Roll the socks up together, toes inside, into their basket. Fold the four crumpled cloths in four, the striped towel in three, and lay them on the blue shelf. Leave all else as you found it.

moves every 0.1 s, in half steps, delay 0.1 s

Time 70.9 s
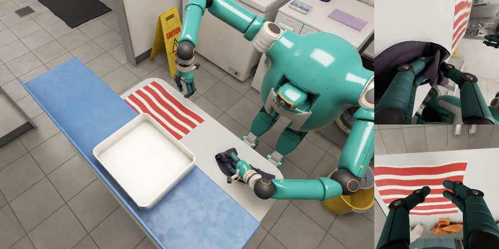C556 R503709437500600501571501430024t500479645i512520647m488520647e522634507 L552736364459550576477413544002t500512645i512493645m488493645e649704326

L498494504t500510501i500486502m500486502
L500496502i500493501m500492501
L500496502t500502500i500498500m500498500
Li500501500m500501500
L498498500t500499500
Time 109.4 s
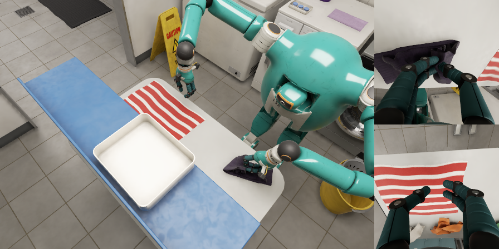C556 R503709437500600501571501430024t500479645i512520647m488520647e522634507 L571730352467593516416463541000t500510646i512496647m488495647e659679312

L470486515495508494500
L471490515497508492500
L475494515497508492500
L475496513497508494500
L479500512496508496500
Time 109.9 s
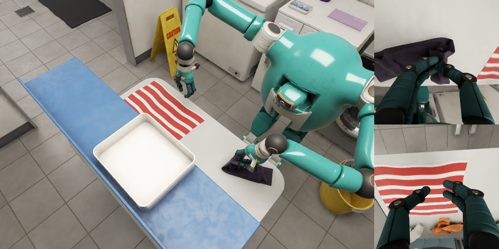C556 R503709437500600501571501430024t500479645i512520647m488520647e522634507 L564727356474595516418470548000t500510646i512496647m488495647e647676315

L481500512496508496500
L483502512498506496500
L485502510498506496500
L490504505
hold
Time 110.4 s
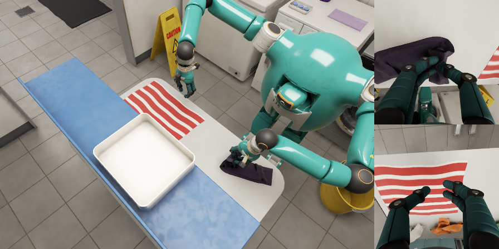C556 R503709437500600501571501430024t500479645i512520647m488520647e522634507 L559727359479597514420474554000t500510646i512496647m488495647e639675318

L498500500
hold
hold
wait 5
L504502498505500506500
L506504495507500509500
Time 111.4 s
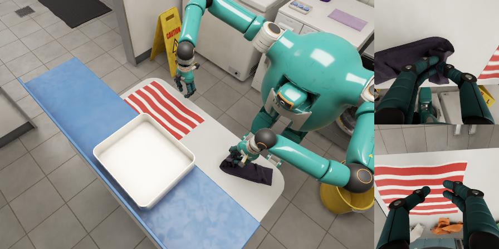C556 R503709437500600501571501430024t500479645i512520647m488520647e522634507 L559727359478597514420474554000t500510646i512496647m488495647e638675319

L508508495509500513500
L506508495510500515500
L510510495512500517500
L509510493512500519500
L511514493514500521500
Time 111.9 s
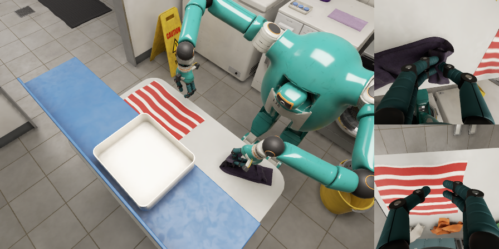C556 R503709437500600501571501430024t500479645i512520647m488520647e522634507 L560729358467592522424460551000t500510646i512496647m488495647e647680316

L511516493515500523500m500525485
L513518491515500523500
L513516493515500523500
L513518493514498521500
L511518495512496519500e551524502
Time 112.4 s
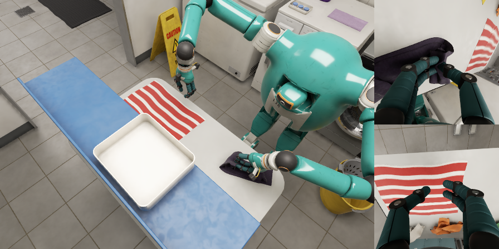C556 R503709437500600501571501430024t500479645i512520647m488520647e522634507 L563732356450580534434439545000t500510646i512496647m488496647e663689314

L510516495512498517500
L510514495510498517500
L510514495510498515500
L508512497507498511500
L504508498
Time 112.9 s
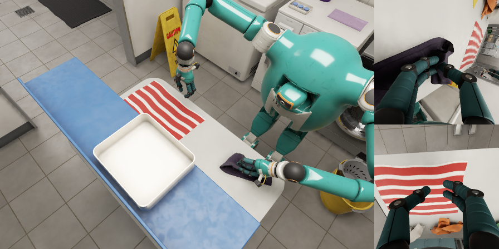C556 R503709437500600501571501430024t500479645i512520647m488520647e522634507 L566736355437567540444426536000t500510646i512497646m488496647e675695315

L502502500502500502500
L500500500
hold
hold
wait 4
L504500498500498502500
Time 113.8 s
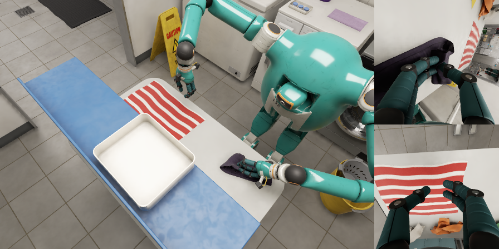C556 R503709437500600501571501430024t500479645i512520647m488520647e522634507 L566737355435564541445423534000t500510646i512497646m488496647e676696316

L508502495500496504500
L510502495502496504500
L510500495502496504500
hold
hold
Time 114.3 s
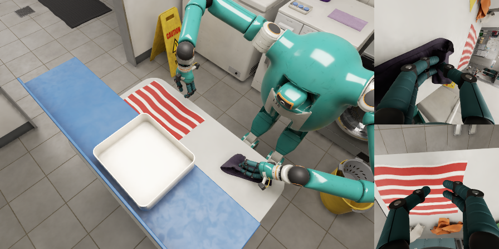C556 R503709437500600501572501430024t500479645i512520647m488520647e522634507 L568737353432562540446422532000t500510646i512497646m488496647e680697316

L500500500
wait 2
Lt500472483i500520488m500521488
L498500500t500487492i500506495m500506495
L496496502t500503498i500490499m500491499
L496494502t500509500i500486501m500487500
L496494502t500510501i500485501m500486501
L496494502t500508501i500490501
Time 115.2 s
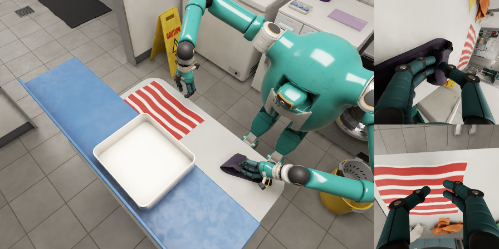C556 R503709437500600501571501430024t500479645i512520647m488520647e522634507 L567737354432562540447422532011t500515645i512487646m488487646e680697316

Lt500503500i500496500m500497500
L498498500i500500501
Lt500499500i500501500
L500500500
hold
L506500497
L515498492
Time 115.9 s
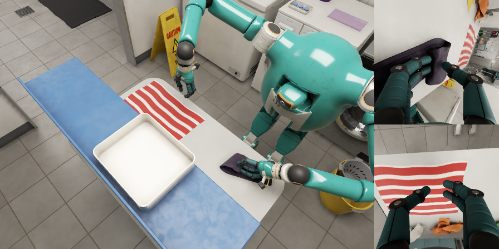C556 R503709437500600501571501430024t500479645i512520647m488520647e522634507 L567736354432562540447422532021t500519645i512482647m488481647e679696316

L523494487
L527490487
L523486489500498498500
L513478493495498489500
L506468497490498481500
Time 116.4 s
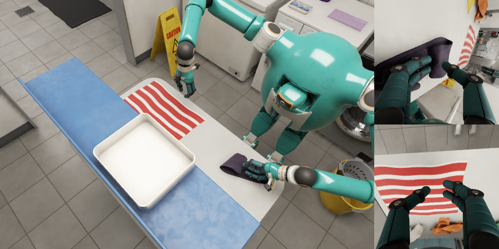C556 R503709437500600501572501430024t500479645i512520647m488520647e522634507 L572734351432562539446422531021t500519645i512482647m488481647e685694315

L502462498487496477500
L502462500488496479500
L500462500490498483500
L500470500493498487500
L500484500
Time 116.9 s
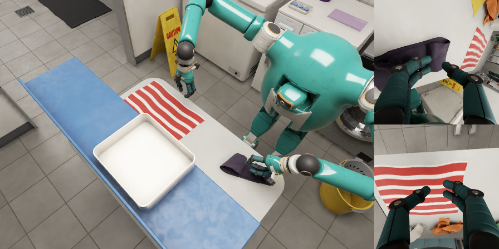C556 R503709437500600501571501430024t500479645i512520647m488520647e522634507 L573725351444577530433436537020t500519645i512482647m488481647e677684311

hold
hold
L490500503498504496500t500503500i500497500m500498500
L483500506493506491500t500508500i500492500m500493500
L481500508489508487500
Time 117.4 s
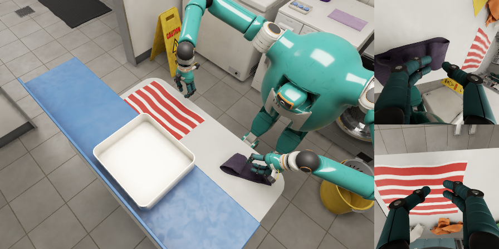C556 R503709437500600501572501430024t500479645i512520647m488520647e522634507 L573723351447580529430440539021t500519645i512481647m488481646e674682311

L481498508488508485500
L481498510488510485500m500497500
L479500510486510483500
L479502510484510482500
L477500511484512482500
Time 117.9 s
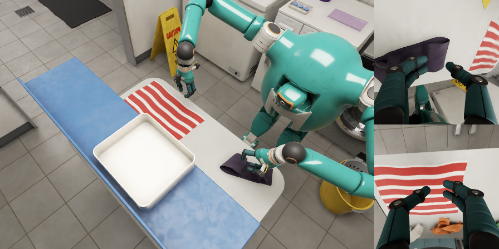C556 R503709437500600501571501430024t500479645i512520647m488520647e522634507 L568723353461589523427454550036t500527645i512474647m488474647e659678311

L475502511484512480500
L475502513481512478500
L475504515481514478500
L475504515481516478500
L477506515479516476500
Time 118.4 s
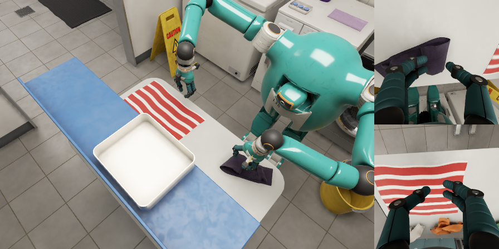C556 R503709437500600501571501430024t500479645i512520647m488520647e522634507 L562724356481597512427478565036t500527645i512474647m488474647e640672317

L479506514479514474500
L481508514479514476500
L481510514479514476500
L483512514479512478500
L486514516478508480500
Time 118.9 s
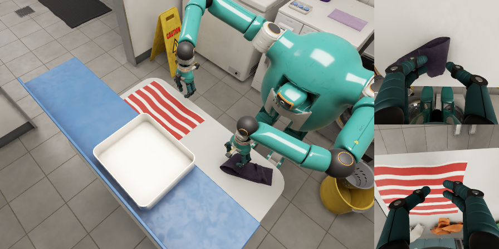C556 R503709437500600501571501430024t500479645i512520647m488520647e522634507 L557726359504600494435507576036t500527645i512474647m488474647e621666329

L488520515478504480500
L489526513478500482500
L493530509480500486500
L497528506485500490500
L498528502491500493500
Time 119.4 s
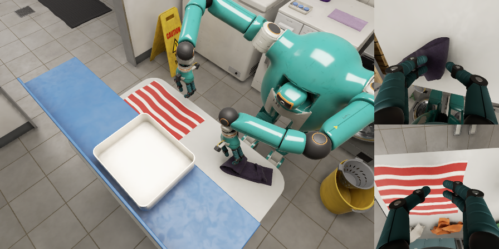C556 R503709437500600501571501430024t500479645i512520647m488520647e522634507 L554732362520594474442533574036t500527645i512474647m488474647e608666344

L498528500
L500528500
L500524500
L500516500
hold
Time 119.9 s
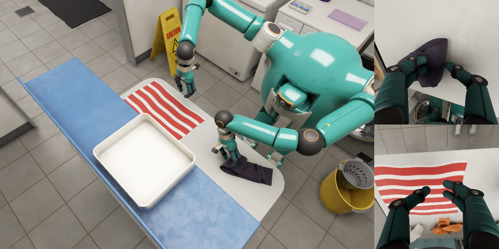C556 R503709437500600501572501430024t500479645i512520647m488520647e522634507 L554739362523593471443538573036t500527645i512474647m488474647e606670348

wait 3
L500502500
hold
L502502500
hold
L500502498
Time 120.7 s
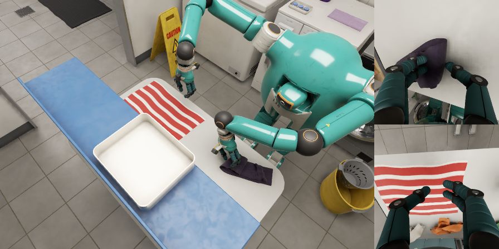C556 R503709437500600501571501430024t500479645i512520647m488520647e522634507 L554740363523593471443537573036t500527645i512474647m488474647e606670348

hold
hold
hold
Lt500495500i500505500m500505500
L502500498
L504500498i500505500m500505500
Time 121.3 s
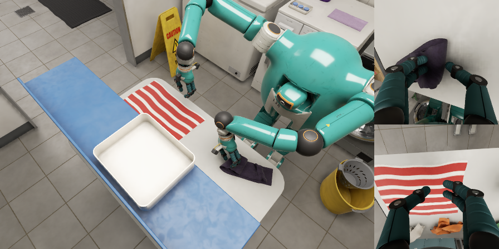C556 R503709437500600501571501430024t500479645i512520647m488520647e522634507 L554740362523593471443537573032t500525645i512476647m488476647e606670348

L504500496t500495500i500505500m500505500
L504502496i500505500m500505500
Lt500496500i500505500m500505500
L502502496t500495500i500505500m500505500
L502500496i500505500m500505500
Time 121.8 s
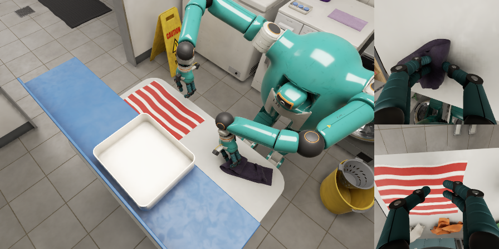C556 R503709437500600501571501430024t500479645i512520647m488520647e522634507 L555740361523593471443537573020t500519645i512482647m488481647e607671347

L504500496t500495500i500505500m500506500
L504502496t500495500i500506500m500506500
L504502496t500495500i500506500m500506500
Lt500495500i500506500m500506500
L502500498t500494499i500507499m500507499
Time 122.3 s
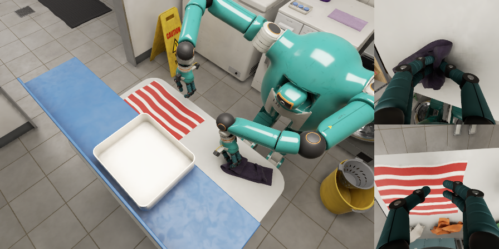C556 R503709437500600501571501430024t500479645i512520647m488520647e522634507 L556740360523593471443537573009t500513646i512488647m488487647e608670346

L502502496t500494499i500507499m500508499
L502502496t500498499i500508499m500508499
Li500508499m500503499
L500502500t500491497i500508497m500508497
Lt500478489i500516491m500517492
L500502500t500468482i500524486m500525487
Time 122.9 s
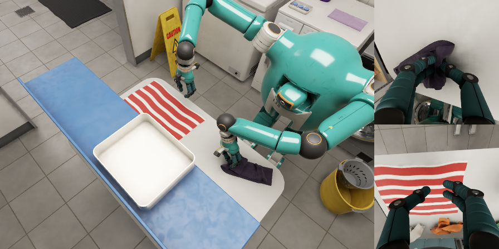C556 R503709437500600501571501430024t500479645i512520647m488520647e522634507 L556740360523593471443538573006t500514647i512492649m488490648e608670345

Lt500466479i500527484m500527485
hold
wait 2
L500498500505498506500
L502494498509494509500
L506492495513494511500
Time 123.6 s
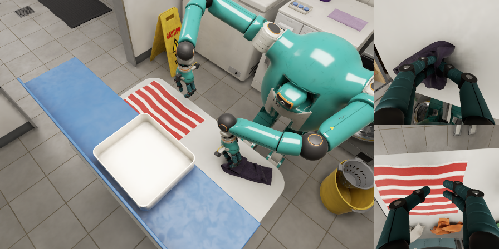C556 R503709437500600501571501430024t500479645i512520647m488520647e522634507 L556739360521594473441535573002t500511646i512492648m488491647e609670344

L506492495513494513500
L506492495513492513500
L508492495516492514500
L507490493518492514500
L509490491518492516500
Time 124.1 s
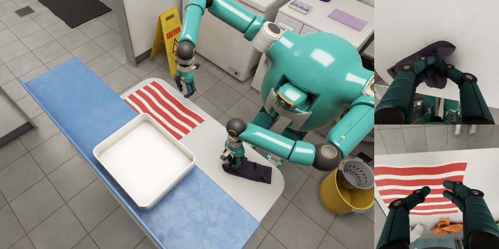C556 R503709437500600501571501430024t500479645i512520647m488520647e522634507 L558737359511598487433518572002t500511646i512493647m488492647e616670335

L511490491518490516500
L511492493518490518500
L513492493518488520500
L515492492517486522500
L517492492517486524500
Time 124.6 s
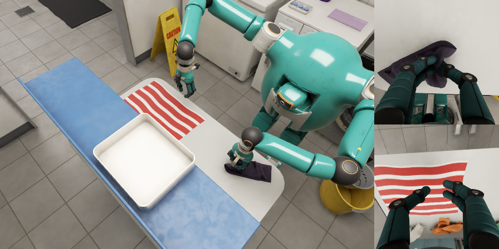C556 R503709437500600501571501430024t500479645i512520647m488520647e522634507 L561735357495600503425494566001t500511646i512493647m488492646e629672324

L519492492519486524500
L523494491521484524500
L523496491519484524500
L523498491519486524500
L523498491517486526500
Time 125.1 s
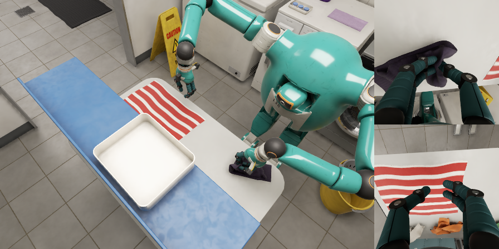C556 R503709437500600501571501430024t500479645i512520647m488520647e522634507 L566733355471594517421466552001t500511646i512493647m488493646e648678315

L523502491515484527500
L525504491513484525500
L525504491513486523500m500524487
L523504493513488523500
L523506493511488523500
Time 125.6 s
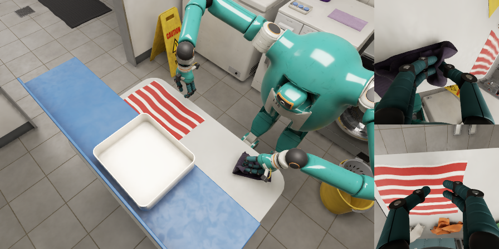C556 R503709437500600501571501430024t500479645i512520647m488520647e522634507 L572733353448582524426443535001t500511646i512493647m488493646e669684312

L521506494508488521500
L520506496508488517500
L518506496508490517500
L518510496506492515500
L517512494506492515500
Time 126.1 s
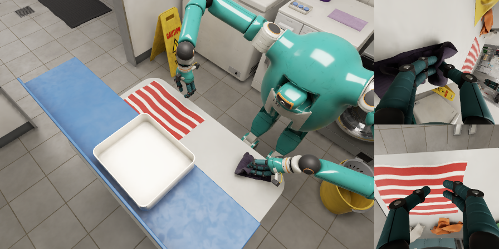C556 R503709437500600501571501430024t500479645i512520647m488520647e522634507 L577734352432569523435428523000t500511646i512494647m488493646e685689313

L516512496506492513500
L514512496503494512500
L508506497501496508500i500525486
L504502500
hold
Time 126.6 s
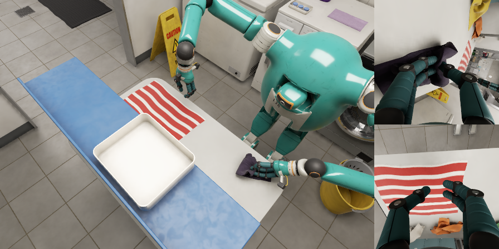C556 R503709437500600501571501430024t500479645i512520647m488520647e522634507 L580736351424561522441421517000t500511646i512494647m488494646e695693317

hold
L504502500502500502500
L510504499502498504500
L514506496500498504500
L512506497500498504500
hold
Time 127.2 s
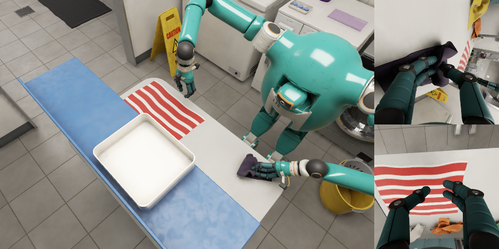C556 R503709437500600501571501430024t500479645i512520647m488520647e522634507 L582737351423560522442420516000t500511646i512494647m488494646e698694318

L502502500
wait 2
L500498500t500468480i500524486m500522487
L498498500t500478487i500515491m500514492
L496496500t500495496i500499497m500499498
L496494500t500507500i500489500m500489501
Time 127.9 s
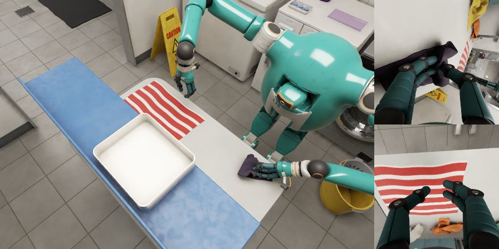C556 R503709437500600501571501430024t500479645i512520647m488520647e522634507 L582737350422559521443419516000t500511646i512493646m488494646e699694318

L496492500t500509500i500488501m500488501
L496494500t500510500i500489501m500489501
Lt500505500i500495500m500494500
Lt500501500i500499500m500499500
L500500500
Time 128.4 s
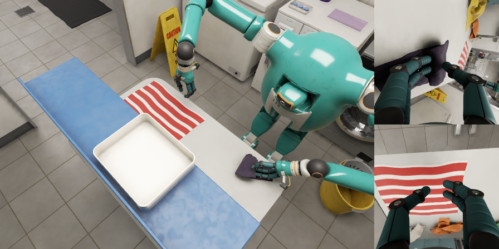C556 R503709437500600501571501430024t500479645i512520647m488520647e522634507 L581735351422559521443419516023t500520645i512481646m488481646e698694318

Lt500493498i500505499m500505499
Lt500488496i500510497m500510497
L508500499t500487495i500511497m500510497
L518498496t500493497i500507498m500507498
L525496493t500499500i500502500m500502500
L527492493t500502502i500499501m500500501
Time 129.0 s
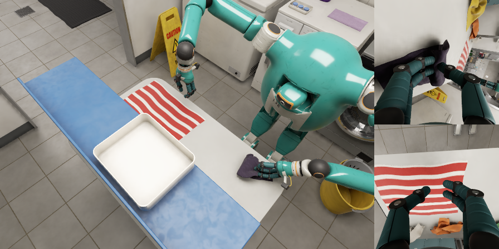C556 R503709437500600501571501430024t500479645i512520647m488520647e522634507 L583735350422559521443419516004t500510642i512489644m488489644e700693318

L519486494500500496500t500503502i500498501m500498501e515470492
L512482497497500490500e499468488
L506474499496500482500t500502501i500499501m500499501
L504468500496500478500i500499501m500499501
L502466500494500479500t500506501i500494501m500494501
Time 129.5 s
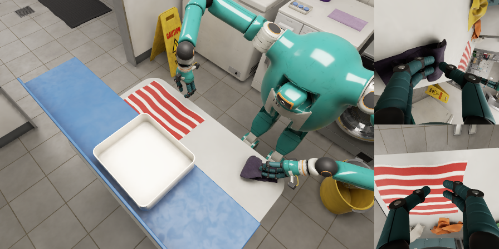C556 R503708437500600501571501430024t500479645i512520647m488520647e522634507 L588731349426565520438424517008t500513644i512488645m488488645e702685316

L502464500494500479500m500495501
L500474500496500486500t500505501
L500488502499500494500
hold
L500500500
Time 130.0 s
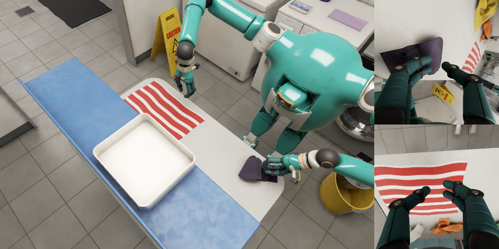C556 R503709437500600501571501430024t500479645i512520647m488520647e522634507 L589724349437576517427434520020t500519645i512482646m488483647e695679312

hold
L500500500
hold
Lt500501500i500499500m500499500
L496500500498502496500t500509500i500491500m500490500
L492500503495504490500
L488498503494504487500m500492500
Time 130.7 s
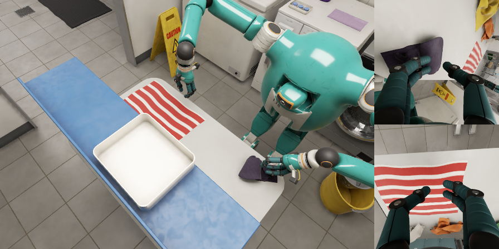C556 R503709437500600501571501430024t500479645i512520647m488520647e522634507 L588724349438577517426436521028t500523645i512478647m488478647e694679312

L486498504494504485500
L486498504492506483500
L486500504492506481500
L485500506492506479500
L483498506492508479500
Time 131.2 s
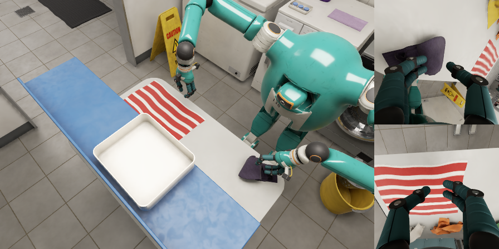C556 R503709437500600501571501430024t500479645i512520647m488520647e522634507 L585724350452587514418450529038t500528645i512473647m488473647e682678310

L483500506489508477500
L483500506489508475500
L481500506489510475500
L481502506489510473500
L481502508487510471500
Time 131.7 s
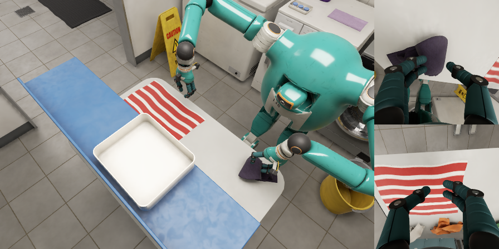C556 R503709437500600501571501430024t500479645i512520647m488520647e522634507 L581725351474596508413472540038t500528645i512473647m488473647e663675310

L481502508487510471500
L481502508487510471500
L481504510487510471500
L481504510487510471500
L483506510487510471500
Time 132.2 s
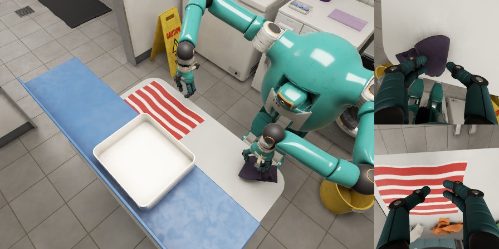C556 R503709437500600501571501430024t500479645i512520647m488520647e522634507 L576726353501600497413502550038t500528645i512473647m488473647e641670316

L485508510487508473500e434480537
L485512510487504475500e436470539
L485516508485502477500e440470543
L487524507485500477500e443478545
L489528507488500481500e450486544
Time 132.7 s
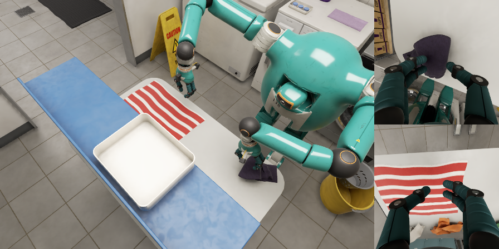C556 R503709437500600501571501430024t500479645i512520647m488520647e522634507 L572729355524596484420529552038t500528645i512473647m488473647e624664327

L492530505490500483500e460498537
L496524502493500489500e473498527
L500528502e487502513
L498524500e497502506
L500526500
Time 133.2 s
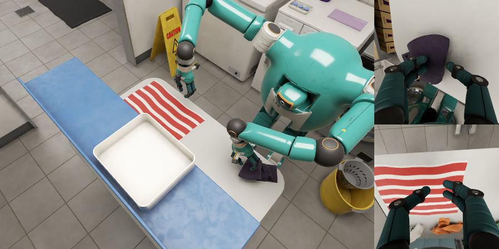C556 R503708437500600501572501430024t500479645i512520647m488520647e522634507 L571736356535591478423541549038t500528645i512473647m488473647e615663335

L500520500
hold
hold
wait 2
L500502498
Lm500501499
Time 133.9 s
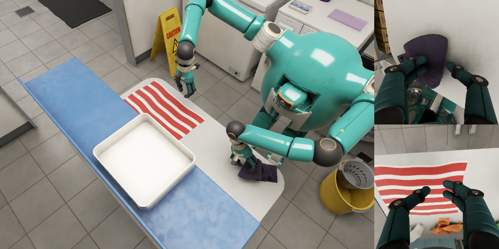C556 R503709437500600501571501430024t500479645i512520647m488520647e522634507 L571740356534591478423541550038t500528645i512473647m488473647e614664336

L502502500
L502502500
hold
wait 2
Lt500495500i500505500m500504500
L502500500m500504501
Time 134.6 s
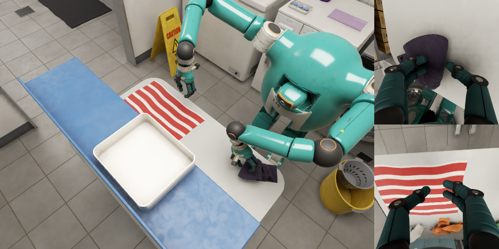C556 R503709437500600501571501430024t500479645i512520647m488520647e522634507 L572740356534591478423541550038t500528645i512473647m488473646e614665336

L504500498
L504500498t500495500i500505500m500504500
L504502498t500495500i500505500m500505500
L504502498i500505500m500506500
L506502495t500495500i500505500
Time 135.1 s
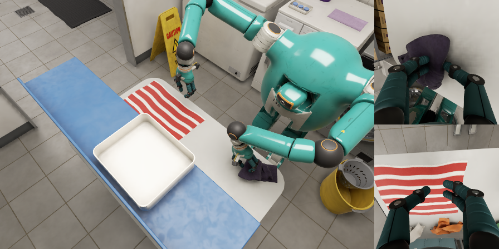C556 R503709437500600501571501430024t500479645i512520647m488520647e522634507 L572740355534591478423541550026t500521645i512479647m488477647e615664335

Lt500495500i500505500m500506500
L504502498i500505500m500506500
L504502498t500495500i500505500m500506500
L504502498t500495500i500506500m500506500
L504502498t500495500i500506500m500507499
